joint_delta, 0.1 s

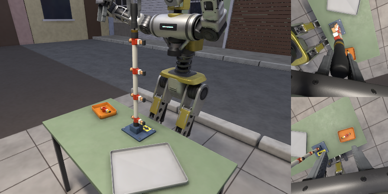R joints 130 64 -85 116 113 -112 -114, 344 -273 1212, 23 -5 -97, -17 -99 1, 55. L joints 138 13 -96 89 -44 97 132, 335 0 1233, 2 1 -100, 84 -55 1, 31. Torso joints 425. Base. Camera 859 662 1224, -61 -68 -41, -75 67 1

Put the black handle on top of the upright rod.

R500501500500499500499500 L458504549506461521300490 B500500500
